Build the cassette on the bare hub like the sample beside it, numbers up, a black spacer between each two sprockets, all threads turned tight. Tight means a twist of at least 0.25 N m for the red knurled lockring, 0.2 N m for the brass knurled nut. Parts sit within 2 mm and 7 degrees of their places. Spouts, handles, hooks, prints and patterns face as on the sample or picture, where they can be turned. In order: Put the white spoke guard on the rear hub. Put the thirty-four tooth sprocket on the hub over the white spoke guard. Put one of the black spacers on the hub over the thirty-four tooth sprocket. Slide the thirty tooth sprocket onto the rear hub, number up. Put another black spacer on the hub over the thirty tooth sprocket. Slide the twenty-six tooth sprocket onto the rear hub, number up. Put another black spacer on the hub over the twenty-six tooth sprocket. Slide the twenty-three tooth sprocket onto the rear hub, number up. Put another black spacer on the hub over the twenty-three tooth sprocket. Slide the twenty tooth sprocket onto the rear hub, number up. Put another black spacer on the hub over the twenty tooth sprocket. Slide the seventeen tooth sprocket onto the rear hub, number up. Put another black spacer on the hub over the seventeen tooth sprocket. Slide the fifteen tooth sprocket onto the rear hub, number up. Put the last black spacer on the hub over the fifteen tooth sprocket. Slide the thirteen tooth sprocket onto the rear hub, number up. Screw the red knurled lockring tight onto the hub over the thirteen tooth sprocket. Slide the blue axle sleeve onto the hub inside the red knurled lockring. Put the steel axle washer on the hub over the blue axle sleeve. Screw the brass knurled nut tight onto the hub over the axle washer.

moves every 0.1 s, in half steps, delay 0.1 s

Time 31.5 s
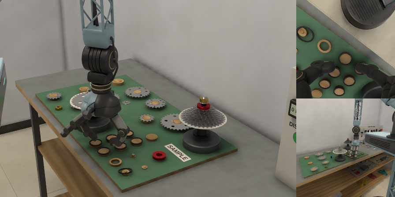C525 R468674534500600500409500541045t500464658i530625657m500533660r470622659e458490524

R502534498
R500522500
R500512500
R500506500
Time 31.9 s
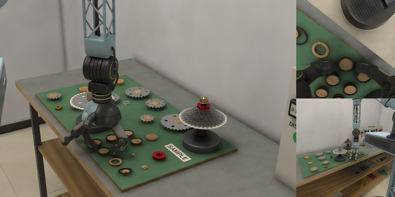C525 R468679534500600500409500541045t500464658i530625657m500533660r470622659e460494528

hold
hold
hold
Rt500502500m500496500r500502498
Rt500505500m500495500
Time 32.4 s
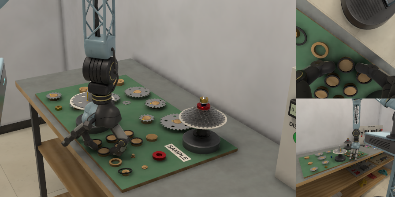C525 R468679534500600500409500541045t500464658i530625657m500532660r470622659e460495529

Rt500509500m500495500
Rt500506500m500495500
Rt500504500m500499500
Rt500499499m500498499
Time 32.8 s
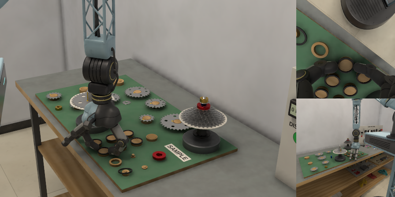C525 R468679534500600500409500541034t500470658i530625657m500528660r470621660e460495529

Rt500501499i500495505m500495498r500500499
Ri500493506r500496503
Rt500502499i500493506m500495499r500494505
Rt500503499i500492506r500496503
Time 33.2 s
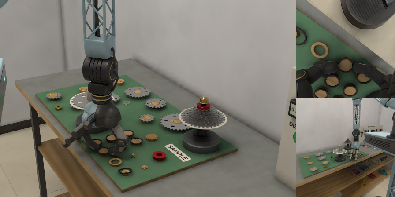C525 R468679534500600500409500541034t500470658i530620661m500527660r470616665e460495529

Ri500492506r500498502
Ri500492506r500498501
Ri500492505r500498501
R502498500
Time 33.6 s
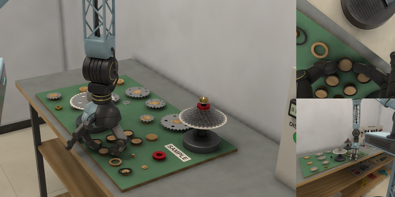C525 R468679534500600500409500541034t500470658i530611668m500527660r470610669e460495529

R502492500
R500486500i500495502m500495498r500503498
R500478498
R500462500i500495502m500494498
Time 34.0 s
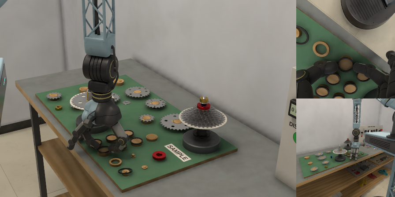C525 R468676534500600500409500541033t500470658i530602672m500527660r470607671e459492526

R500440500
R496416511
R491400526
R486394550e441428428
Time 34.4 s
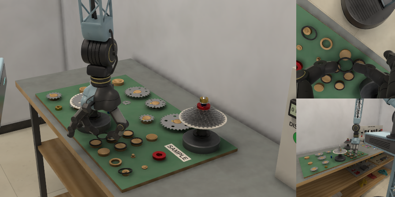C525 R468663535501600500409501541033t500470658i530600673m500527660r470608670e455483517

R479392576e434438448
R471400600e435452472
R466414615
R465438621
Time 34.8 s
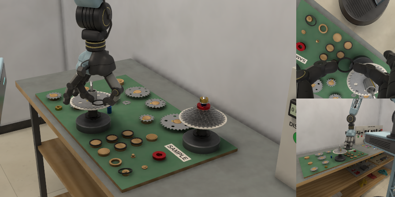C525 R463641552501600500409501542033t500470658i530600673m500527660r470608670e441469506

R467462619
R470484602
R477500578500500502500
R484514550
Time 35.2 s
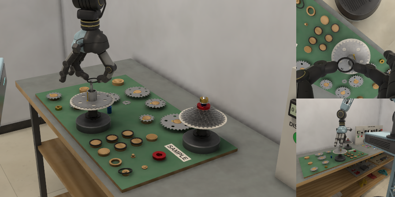C525 R456634576500600499409500542033t500470658i530600673m500527660r470608670e435470514

R493528526
R498538511
R498546500
R500542498
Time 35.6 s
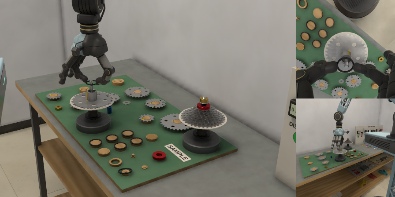C525 R455640580500600500409500542033t500470658i530600673m500527660r470608670e437473519

R500530498
R500514500
hold
hold
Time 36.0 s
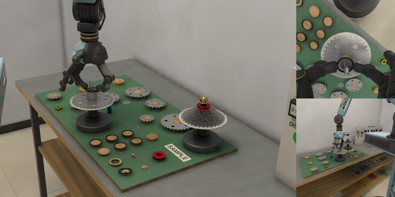C525 R455646580500600500409500542033t500470658i530600673m500527660r470608670e440477524

hold
R498500498510500498500
R497502496521500494500
R497502495525500493500
R495502497525500495500
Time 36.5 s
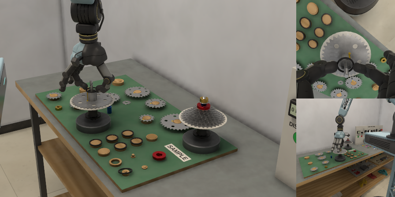C525 R454646579503600509409498542033t500470658i530600673m500527660r470608670e438475522

R498504498518500496500
R500504498509500496500
R500502500
R501502504
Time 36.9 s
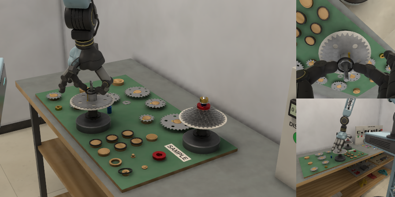C525 R454647579505598519409496541033t500470658i530600673m500527660r470608670e437474521

hold
R503500504496500503500
R503500504491500504500
R503502504487500507500
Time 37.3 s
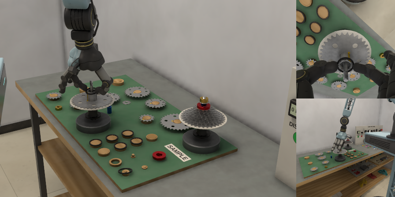C525 R454647580504598518409497541033t500470658i530600673m500527660r470608670e438475522

R500504502485498507500
R500502502485500507500
R500502500489500506500
R500502500493500504500
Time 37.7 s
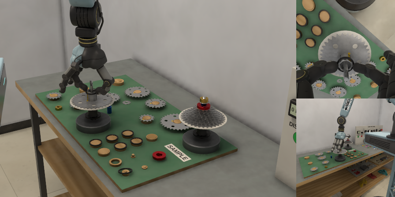C525 R454648580500600509409497541033t500470658i530600673m500527660r470608670e441477522

hold
hold
R500508498
R500516498
